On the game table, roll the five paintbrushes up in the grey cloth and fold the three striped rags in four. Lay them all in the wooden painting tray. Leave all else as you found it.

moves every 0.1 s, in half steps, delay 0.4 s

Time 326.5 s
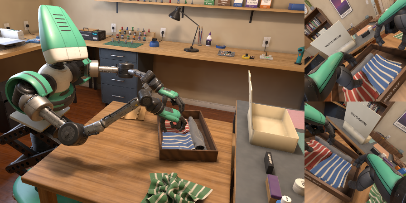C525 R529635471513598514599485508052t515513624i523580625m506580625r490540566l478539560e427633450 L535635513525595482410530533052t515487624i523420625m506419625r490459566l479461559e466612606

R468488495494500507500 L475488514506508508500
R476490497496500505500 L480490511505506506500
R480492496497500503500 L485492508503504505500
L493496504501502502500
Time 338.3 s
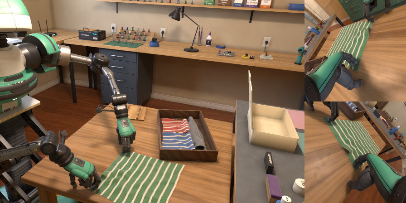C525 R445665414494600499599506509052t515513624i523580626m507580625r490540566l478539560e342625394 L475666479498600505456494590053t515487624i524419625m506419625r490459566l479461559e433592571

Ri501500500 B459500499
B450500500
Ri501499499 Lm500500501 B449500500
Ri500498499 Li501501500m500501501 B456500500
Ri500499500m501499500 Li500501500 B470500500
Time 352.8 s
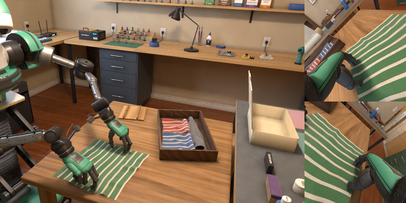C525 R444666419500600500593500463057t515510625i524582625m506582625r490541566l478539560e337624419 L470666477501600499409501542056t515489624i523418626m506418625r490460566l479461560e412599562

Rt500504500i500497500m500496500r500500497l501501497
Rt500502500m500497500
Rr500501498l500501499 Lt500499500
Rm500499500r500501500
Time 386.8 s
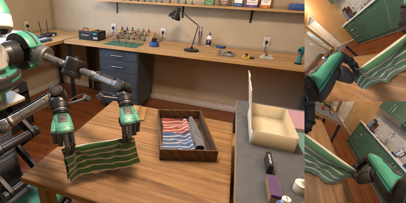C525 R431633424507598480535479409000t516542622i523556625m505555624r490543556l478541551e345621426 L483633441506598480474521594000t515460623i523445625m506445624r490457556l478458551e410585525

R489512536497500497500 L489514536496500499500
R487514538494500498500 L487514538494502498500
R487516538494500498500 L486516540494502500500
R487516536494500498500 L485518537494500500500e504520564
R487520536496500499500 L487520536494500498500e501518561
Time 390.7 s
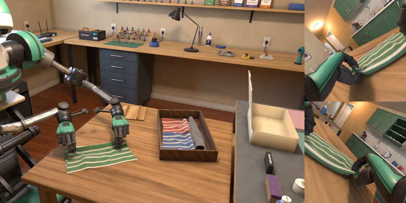C525 R418664465518587453531450419020t515531624i523566625m506566625r490541563l478540557e340632449 L469664482514587452477550584021t515470624i523434625m506434625r490459562l479460556e397617578

Rt500495500 Lr500501501
Rt500495501r500499501 Lr500501501
Rl500499501 Lt499501500
Rt500495501
hold
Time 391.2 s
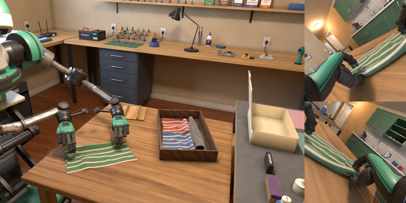C525 R418664465518587453531450419031t515524624i523570625m506571625r490541566l479540559e340632449 L469664482514587452477550584033t515477624i523429625m506429625r490460566l478461560e397617578

Rt499494501
hold
R500500500t499493501 L500498500
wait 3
R496502505502498501500t500493501 L499498502
R493502508505496504500 L501498504502498501500
R492502514507494504500 L500498506
R489502518507494504500 L500498508502498501500
R488502521509492505500 L500498513504498501500e505486512
R486498521511492505500 L502496515506498502500e508480517
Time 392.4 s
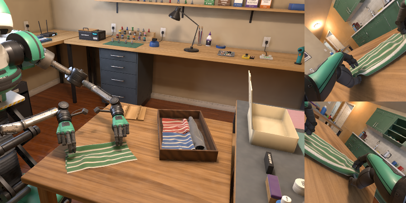C525 R418663465518587454531450419033t515523624i523570625m506571625r490540566l478539560e339632449 L469664482514587452477550584034t515478624i523429625m506429625r490460566l478461560e397617578

R489488518513492506500t499494500 L504484516512496503500e513470518
R490476512515492506500e490508497 L502474513515494506500
R496462505515494506500t500502500e489508503 L503462505517494505500
R501458498514496508500t500505500e492506506 L501464498519496506500
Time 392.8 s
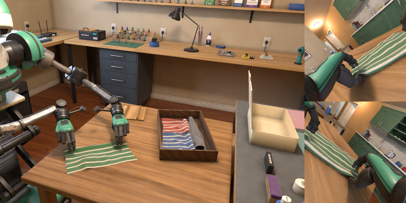C525 R416664469518590460537456418034t515522625i523570625m506571625r490540566l478539560e338633449 L469664484514588454476548584034t515478624i523429625m506429625r490460566l478461560e397615580

R509462482516496509500t500505500e503498490 L507466483522496509500
R516472467518496509500e508490473 L511474470524496509500
R519484456516498509500t500502499e509490469 L514486460522496509500
R522492454516500509500e506492473 L514492460521496506500
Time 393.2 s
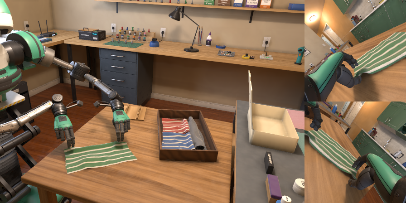C525 R414660472516594469542465416039t515517625i523570625m506571625r490540566l478539560e336635448 L470660487513591461472541587034t515478624i523429625m506429625r490460566l478461560e400608584

R522498454516500509500t500501500e506490471 L512496460519496506500
R522498454516498509500e506488471 L512496460517496505500
R521498456514498508500e505490476 L511498462517496507500
R521498458515500506500e505494483 L511498464517496505500
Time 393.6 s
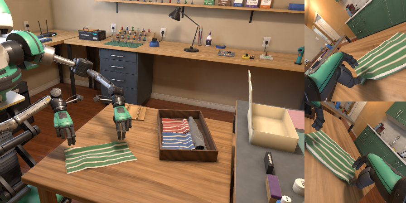C525 R416654468510598481547478414034t515522625i523570625m506571625r490540566l478539560e337633444 L471654483508597476467525591034t515478624i523429625m506429625r490460566l478461560e407601577

R520496460513500506500 L510498465515498504500
R518498461513500506500 L511498468513498504500
R516500465511500505500 L511500468513498504500
R513504468511500505500 L510502467513498504500
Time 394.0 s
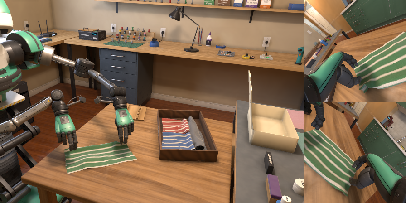C525 R420653459504600492548491413033t515523625i523570625m506571625r490540566l478539560e338631439 L474653476504599490464511592034t515478624i523429625m506429625r490460566l478461560e411598565

R510510472509500505500 L508508471512498503500
R509516478507500504500 L509516478510498503500
R507518483505500504500 L507518483508498502500
R504518487505500504500 L504518485506500502500
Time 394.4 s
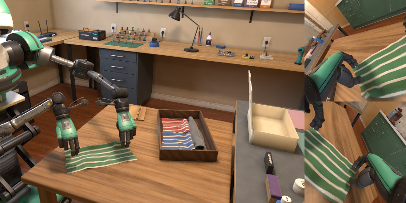C525 R425653450498600503548504413033t515523625i523570625m506571625r490540566l478539560e339630436 L476654468499600502461498592034t515478624i523429625m506429625r490460566l478461560e413596551

R503516488 L504516487504500501500
R503516490504500501500 L503514488504500501500
R503514490504500501500 L503512490
R502512492 L502510492502500499500
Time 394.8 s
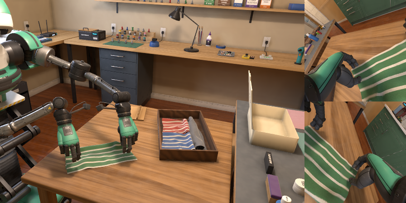C525 R427656445495599509548510413033t515523625i523570625m506571625r490540566l478539560e340629435 L478657464496599509460490591034t515478624i523429625m506429625r490460566l478461560e412594538

L501506496
hold
R498498499500500500500
hold
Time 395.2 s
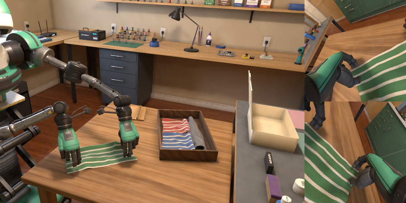C525 R427659443493599512548513413033t515523625i523570625m506571625r490540566l478539560e339630435 L479660461494599512461487591034t515478624i523429625m506429625r490460566l478461560e410593529

R500500500 L500502500
R500506500 L499506502
R500512500 L498512506
R499516502 L498516508
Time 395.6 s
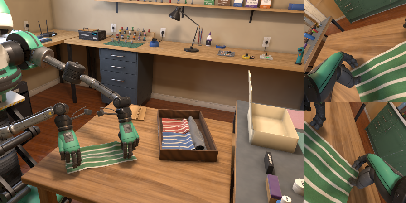C525 R427660442493599512548514413033t515523625i523570625m506571625r490540566l478539560e339630434 L479661461495599513461486591034t515478624i523429625m506429625r490460566l478461560e409593527

R499516502 L498516506
R499514502 L499512502
R498512499 L498512499
R498510499 L498510499
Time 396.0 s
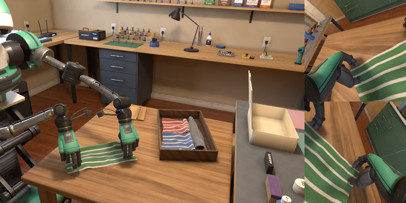C525 R428661442493599512548514413033t515523625i523570625m506571625r490540566l478539560e339630435 L479662461495599513461486591034t515478624i523429625m506429625r490460566l478461560e409593527

R500508500 L500506500
L500502500
Ri501501500
hold
